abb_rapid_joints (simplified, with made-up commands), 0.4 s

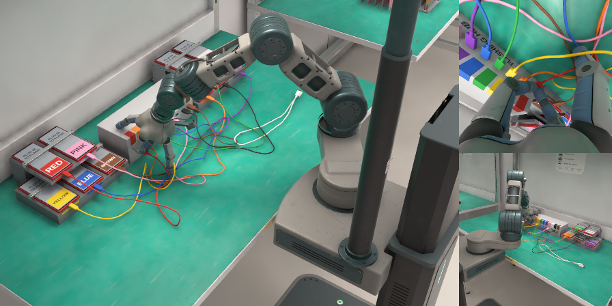R joints 55 -94 38 91 17 28 -62, 621 125 67, 44 2 -90, -1 100 2, 0, tips 0 -9 156, 98 0 155, 0 8 156, -97 0 156. Torso joints 559. Base. Camera -368 1107 1201, 44 -63 -64, -82 -58 0
MoveAbsJ [54.9,-93.9,38.2,91.3,17.0,27.6,-62.4], v10, fine, tool0;
g_MoveTo 0.0;
Set_thumb [0.0,-8.8,155.7];
Set_index [97.8,0.0,155.2];
Set_middle [0.0,7.6,155.7];
Set_ring [-97.2,0.0,156.0];
Set_torso [559.2];
Set_base [0.0,0.0,0.0];

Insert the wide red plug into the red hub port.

MoveAbsJ [53.5,-90.8,39.4,88.4,15.9,29.1,-63.8], v40, fine, tool0;
Set_thumb [0.0,10.2,143.2];
Set_index [96.5,0.0,155.4];
Set_middle [0.0,-21.3,133.7];
Set_ring [-96.8,0.0,155.5];
Set_torso [555.5];
